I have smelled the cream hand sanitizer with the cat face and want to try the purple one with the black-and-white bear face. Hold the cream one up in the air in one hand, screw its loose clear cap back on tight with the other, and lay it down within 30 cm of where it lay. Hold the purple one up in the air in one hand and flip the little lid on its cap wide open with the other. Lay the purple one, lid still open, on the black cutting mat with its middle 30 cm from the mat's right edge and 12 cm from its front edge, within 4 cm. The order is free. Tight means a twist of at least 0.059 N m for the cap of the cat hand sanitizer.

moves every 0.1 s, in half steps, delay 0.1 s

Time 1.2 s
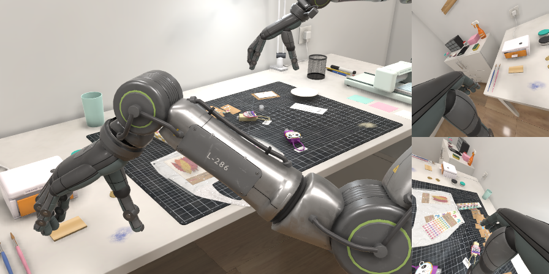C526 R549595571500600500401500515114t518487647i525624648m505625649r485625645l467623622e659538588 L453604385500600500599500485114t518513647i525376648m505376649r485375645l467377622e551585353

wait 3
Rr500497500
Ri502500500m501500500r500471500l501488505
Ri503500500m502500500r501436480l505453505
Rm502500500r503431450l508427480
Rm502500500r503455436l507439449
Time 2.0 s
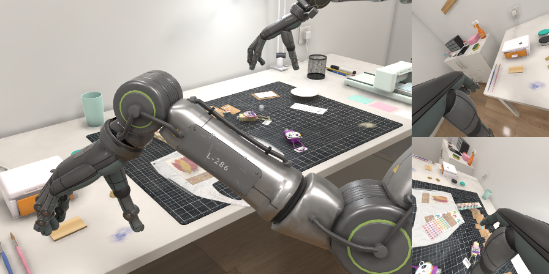C526 R549595571500600500401500515114t518487647i527624649m506625649r485576636l470591630e659538588 L453604385500600500599500485114t518513647i525376648m505376649r485375645l467377622e551585353

Rr502486456l503471449
Rl501496470
Rr500501496l500503491
Rr500500498l501501495
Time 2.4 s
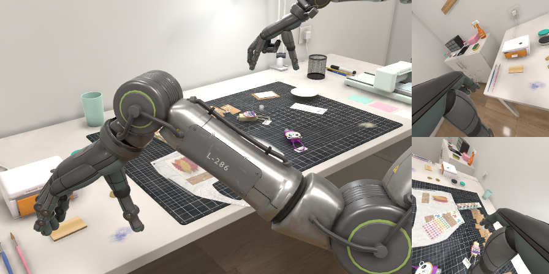C526 R549595571500600500401500515114t518487647i528624648m508625649r488548581l474545575e659538588 L453604385500600500599500485114t518513647i525376648m505376649r485375645l467377622e551585353

Lr500503501
Li502500500m501500500r500529500l501512505
Rl500500499 Li503500500m502500500r501564480l505547505
Lm502500500r503569449l508573480
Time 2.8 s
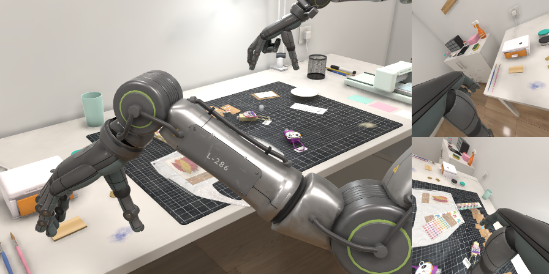C526 R549595571500600500401500515114t518487647i528624648m508625649r488548579l475546572e659538588 L453604385500600500599500485114t518513647i526376649m505376649r485393646l467384626e551585353

Lm502500500r503545436l507561449
Lr502515456l503529449
Ll501504470
Lr500499496l500497491
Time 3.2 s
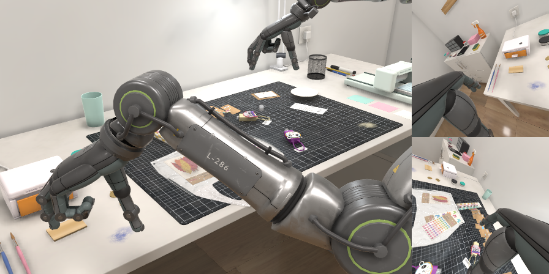C526 R549595571500600500401500515114t518487647i528624648m508625649r488548579l474547571e659538588 L453604385500600500599500485114t518513647i528376648m508376649r488453582l474455579e551585353

R503498500t500502501i500496501m500498500 Lt500498501i500504501m500502500r500499498l501499494
R499502508500504500500t500505501i500492501m500494500 Lt500495501i500508501m500506500l501499496
R496510521501510502500t500509501i500489500m500491500 Lt500491501i500511500m500509500
R489522541501520502500t500511501i500489500m500490500 Lt500489501i500511500m500510500
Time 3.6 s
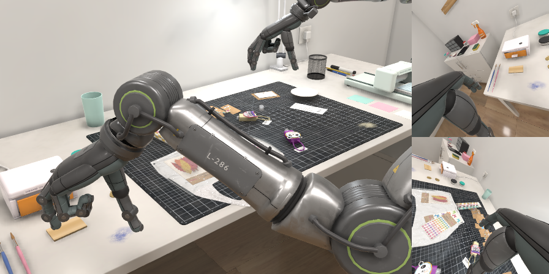C526 R549596571500600500401500516112t518490648i528617650m508621649r488548579l474547571e659538588 L453604385500600500599500485112t518510648i528382650m508379649r488452579l475453571e551585353

R483534561501528502500t500510500i500490500m500490500 Lt500490500i500510500m500510500
R481546580500536503500t500506500i500490500m500489500 Lt500494500i500510500m500511500
R480554593500542503500i500490500m500489500 Li500510500m500511500
R484560598501544502500t500501498i500489500m500489500 Lt500499498i500511500m500511500
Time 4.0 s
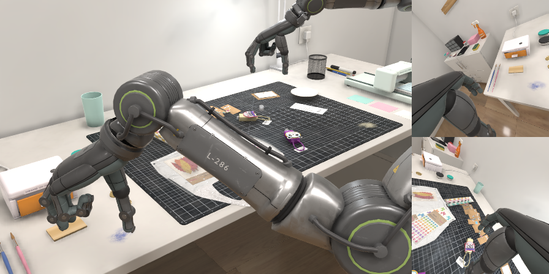C526 R546602582499600499405500532086t518502649i528604649m507607649r488548579l474547571e657543586 L453604385500600500599500485086t518498649i528396649m508393649r488452579l475453571e551585353

R490560598501546502500t500505500i500489500m500489500 Lt500495500i500511500m500511500
R496562596503546500500t500509500i500489500m500489500 Lt500492500i500511500m500511500
R500562593503548500500t500510500i500489500m500489500 Lt500490500i500511500m500511500
R505564589503548500500t500511500i500495500m500489500 Lt500489500i500511500m500511500
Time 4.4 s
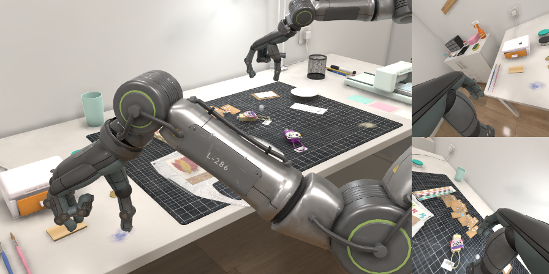C526 R544612598499600499416499555066t518508648i528590649m507593649r488548579l474547571e654552582 L452604385500600500599500485067t518493648i528410649m507407649r488452579l475453571e551585353

R510568583503546500500t500511500i500495500m500495500 Lt500489500i500505500m500511500
R513574573502542499500t500511500i500496500m500495500 Lt500489500i500504500m500505500
R515580559502536499500t500511500m500497500 Lt500489500m500504500
R512582542502526499500t500501500m500498500 Lt500489500
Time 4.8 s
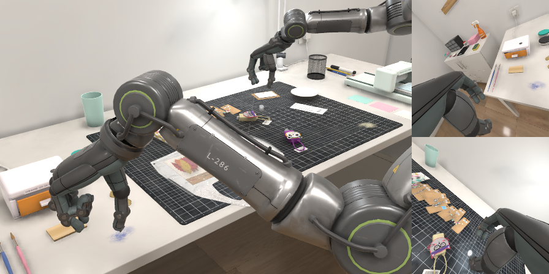C526 R545624612499600499433500574045t518521648i528583649m507585649r488548579l474547571e649559578 L453604385500600500599500485044t518479648i528418649m507418649r488452579l475453571e551585353

R509580526502518499500t500504499i500497499m500496499r500500498l501500498 Lt500498499i500503499m500503499r500500499
R507566512t500501500i501500500m500499500r500500499l501500500 Lt500495499i500504499m500504499r500500497l500500498
R505548504t500505500i500501500r500500501 Lt500498500i501500500m500499500r500501500l500501500
R503526498t500501500i500501500r500500501 Lt500499500i500499500m500499500r500500501
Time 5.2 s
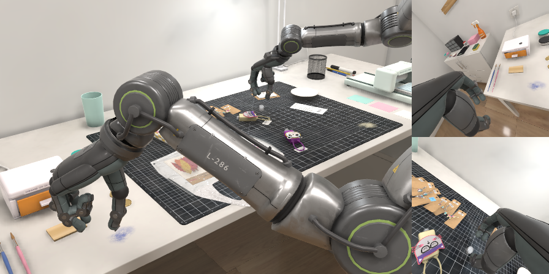C526 R546637616500600499440501580039t518525648i528581649m507582649r488548578l475547571e645567572 L452604385500600500599500485033t518472647i528422649m507421648r488452577l475453570e551585353

R503510498503500500500t500506499i499498499m500498499r500500499l500500499 Lt500496500i500501500m500501500r500499500l501500500
Rt499500500i500501500m500501500r500501500l500500499 Lt499498500i500499500m500499500r500500501l500499500
Rt499501500i500501500m500501500r500500501 Lt500497500i500501500m500501500r500500499
Rr500500501 Lt499500500i500498500m500498500r500500501l500500501
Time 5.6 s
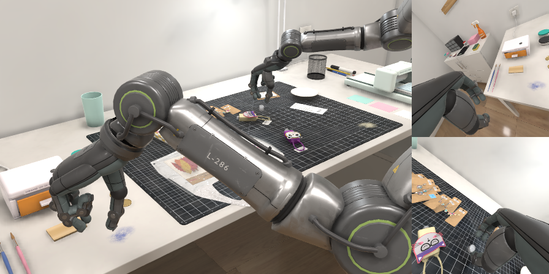C526 R547640616500600500441500580036t518528648i528582649m507582649r488548578l475547570e644569571 L453604385500600500599500485031t518469648i528421649m507420649r488452578l475453571e551585353

Rl500500501 Lt500501500
hold
hold
R503494498 L502496496
R503492498
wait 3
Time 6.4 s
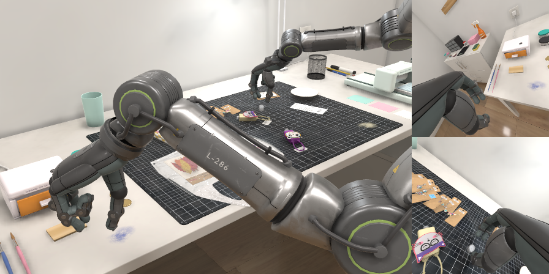C526 R547639616500600500441500580037t518528648i528582649m507583649r488548579l474547571e645569571 L453604385500600500599500485033t518470648i528419649m507419649r488452579l475453571e551585353

Ri500501500
R500500497
R500504497t501504500i500499500m500498500r500500499l501500499
R502510496t500501500i500499500m500499500
R503512498i500501500
R503512498t500504499i500499500m500498499r500500499l500500499
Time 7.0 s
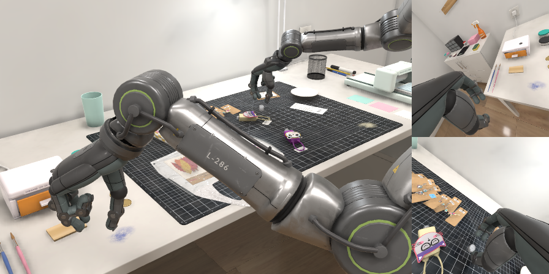C526 R547640616500600500441500580034t518530648i528582649m507582649r488548578l475547571e645570570 L453604384500600500599500485033t518470648i528419649m507419649r488452579l475453571e551585353

R502512499t500501500i500499500m500499500r500500501l500500501
R502512499i500501500l500500501
R502512496t500503500i500499500m500498500r500500499l500500499
R502512496t501508498i500497499m500496499r500500496l501500497
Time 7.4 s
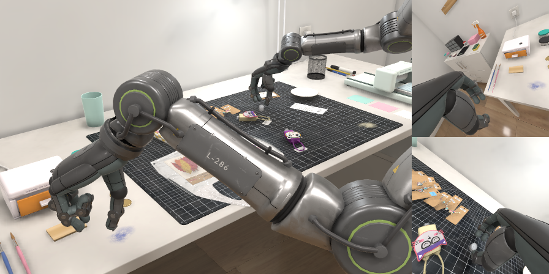C526 R547642616500600500441500580032t518531648i528582649m507581649r488548579l475546571e644571569 L453603384500600500599500485033t518470648i528419649m507419649r488452579l475453571e551585353

R502512496t500499500i500501500m500501500r499500500l501500500
R502512499i500499501m500502501r500500502l500500502
R502512499r500500502l500500502
R502512499
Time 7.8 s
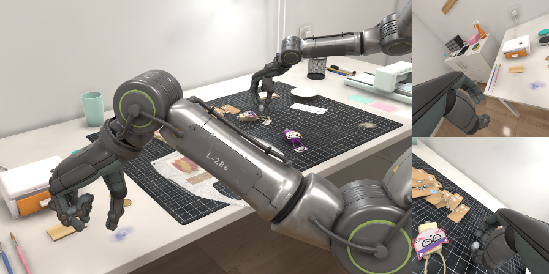C526 R547645616500600500441500580030t518533647i528582649m507580649r488548578l475546570e644572568 L453604384500600500599500485033t518470648i528419649m507419649r488452579l475453571e551585353

R502512499
R502510499
R500508497
R500508497500500500500
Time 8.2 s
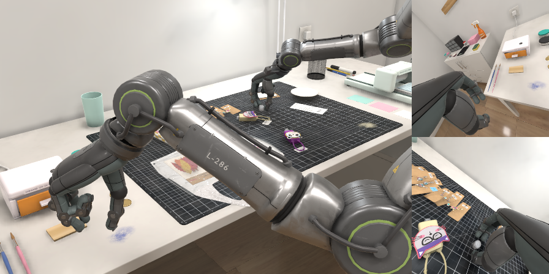C526 R547648616500600500441500580032t518531648i528580650m507581649r488548579l475546571e643573567 L453604384500600500599500485033t518470648i528419649m507419649r488452579l475453571e551585353

R500508497
R502496499
R503496498
Ri501501500
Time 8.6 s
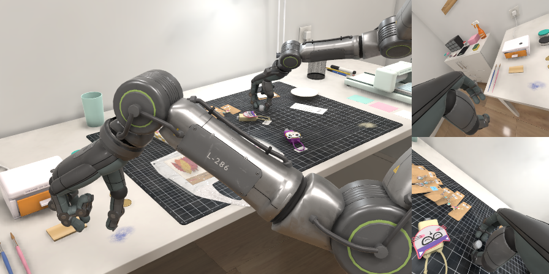C526 R547648616500600500441500580032t518531648i528580649m507581649r488548579l475546571e642574566 L453603384500600500599500485033t518470648i528419649m507419649r488452579l475453571e551585353

hold
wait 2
Rt500499501i500499500m500499500
Rt500503501i500495500m500496500
R500494497t500504500i500494500m500495500
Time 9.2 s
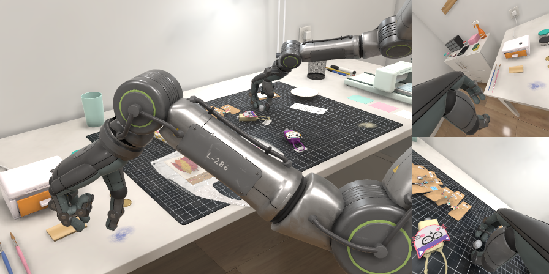C526 R547648616500600500441500580032t518530648i529581649m507581649r488548579l475546571e642574567 L453603384500600500599500485033t518470648i528419649m507419649r488452579l475453571e551585353

Rt500506500i500494500m500494500
Rt500506500i500494500m500494500
R502496499t500505500i500494500m500494500
Rt500505500i499494500m500494500
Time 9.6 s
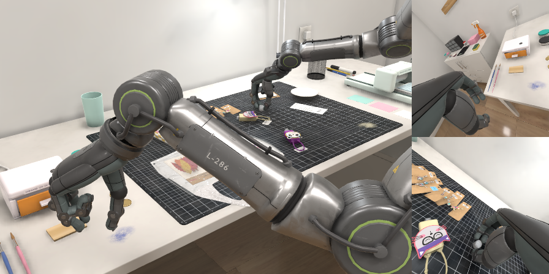C526 R547648616500600500441500580020t518536648i529573650m507574649r488548579l475546571e642574567 L453604384500600500599500485033t518470648i528419649m507419649r488452579l475453571e551585353

Rt500505500i499493500m500494500
Rt500505500i500493500m500494500
Rt500503499i500498499m500499499
Rt501507497i499497498m500498498r500500499l500500499
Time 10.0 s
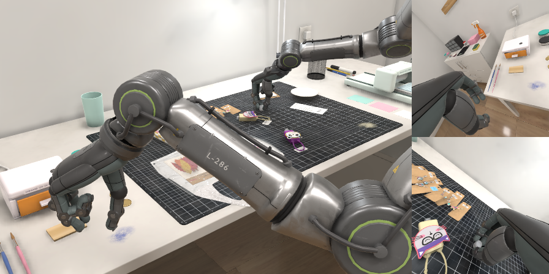C526 R547648616500600500441500580011t518539649i529567650m507568650r488548579l475546571e643574567 L453604384500600500599500485033t518470648i528419649m507419649r488452579l475453571e551585353

Rt501512496i498496497m500497497r500500496l500500497
Ri499495498m500495498l501500497
R502490499i499494498r500500496l501501497
R502480499r500500497l501501497
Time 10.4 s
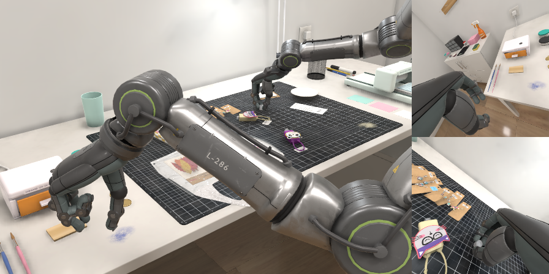C526 R547648616500600500441500580009t518541648i528567649m508568649r488548575l475547568e643574567 L453604384500600500599500485033t518470648i528419649m507419649r488452579l475453571e551585353

R502458499r500500497l501501497
R502432499r500500497l500501497
R498408497r500501497l500500497
R490396487499496498500
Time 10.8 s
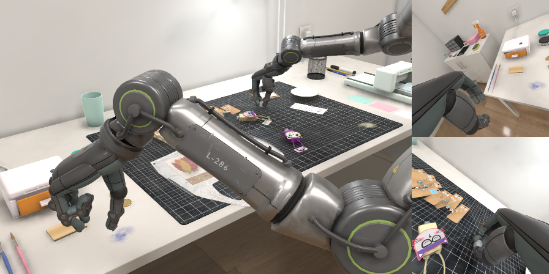C526 R547643616500600500441500581009t518541648i529567649m508568649r489548572l475548565e644571569 L453604385500600500599500485033t518470648i528419649m507419649r488452579l475453571e551585353

R477402473496492495500r500501497l500501497
R459422453494484495500
R441448432491478492500
R424470414491472492500r499502499l500501499
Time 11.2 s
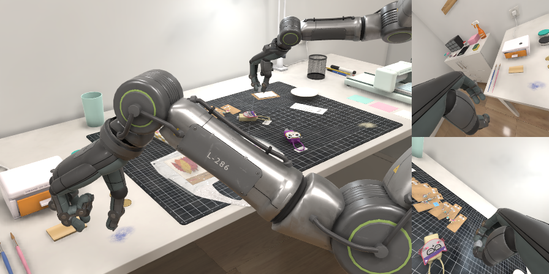C526 R544627613501600499438502578009t518541648i529567649m508568649r489549568l474549561e644564575 L453603384500600500599500485033t518470648i528419649m507419649r488452579l475453571e551585353

R413486403491468492500
R411492397490464493500
R412496394490464493500t501510497r500501499
R413496390491464494500
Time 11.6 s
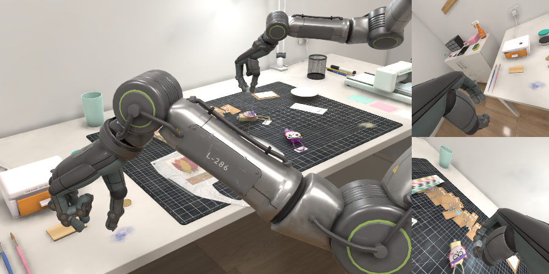C526 R531624598507600495426509566009t518541648i529567649m508568649r488550567l474550561e633569571 L452604384500600500599500485033t518470648i528419649m507419649r488452579l475453571e551585353

R414496387492466496500
R415496386492466496500
R418496386493464498500
R420496385493464498500
